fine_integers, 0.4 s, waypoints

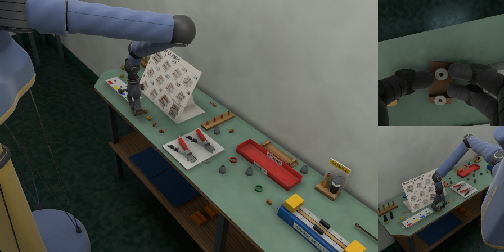R 525 -457 25, 0 -1 -100, 83 56 0, 17, tips 0 -21 159, 15 19 160, -15 19 160. Base. Camera -939 -1015 1163, 77 14 -63, 20 -98 2
52530,-45652,2451,14722,27685,-84,1733,0,-2070,15872,1517,1907,16011,-1517,1920,16028,0,0,0

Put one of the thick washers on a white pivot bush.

52513,-45682,1651,14886,27685,-12,1738,0,-2171,15857,1517,1939,16027,-1517,1951,16043,17,48,1
